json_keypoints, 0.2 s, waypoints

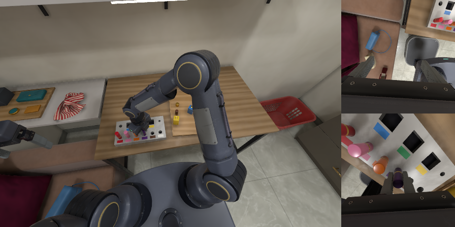R 382 56 67, 0 -1 -100, 68 -73 0, 20. L 271 385 322, 0 0 -100, 0 -100 0, 110. Camera 41 -15 705, 55 -14 -83, -24 -97 0
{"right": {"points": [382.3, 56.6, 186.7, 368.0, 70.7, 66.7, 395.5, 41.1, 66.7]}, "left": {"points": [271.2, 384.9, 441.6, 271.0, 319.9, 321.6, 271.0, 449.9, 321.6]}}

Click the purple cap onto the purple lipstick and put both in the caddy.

{"right": {"points": [382.3, 56.8, 186.8, 363.5, 75.6, 66.8, 399.8, 36.5, 66.9]}, "left": {"points": [271.1, 384.8, 441.6, 271.0, 319.9, 321.5, 271.0, 449.9, 321.6]}}
